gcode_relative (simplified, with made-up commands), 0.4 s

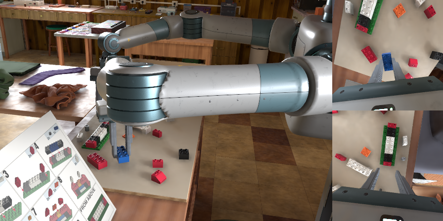R 742 -56 65, 0 16 -99, 100 5 0, 58. L 592 180 60, 0 0 -100, -81 -59 0, 30. Base. Camera 254 974 580, 23 -89 -41, -96 -26 3

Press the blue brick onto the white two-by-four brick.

T1 G91 G1 X29.3 Y-98.1 Z-2.4 A-4.6 B-0.4 C-5.5 S58.2
T2 G91 G1 X70.1 Y-68.3 Z11.7 A-0.2 B0.1 C-16.5 S0.0
